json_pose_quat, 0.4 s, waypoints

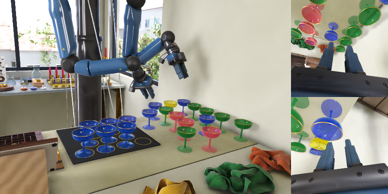R 299 186 779, -12 58 -81, -87 -45 -19, 28. L 431 298 902, 54 8 -84, -15 99 0, 28. Base. Camera 1281 -541 1070, -79 56 -24, 57 82 4
{"right": {"position": [0.299, 0.186, 0.779], "rotation": [0.232, -0.825, 0.472, 0.206], "gripper": 0.028}, "left": {"position": [0.431, 0.298, 0.902], "rotation": [0.283, -0.074, 0.956, 0.021], "gripper": 0.028}, "base": [0.000, 0.000, 0.000]}

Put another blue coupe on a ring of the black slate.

{"right": {"position": [0.299, 0.188, 0.740], "rotation": [0.235, -0.824, 0.471, 0.208], "gripper": 0.000}}
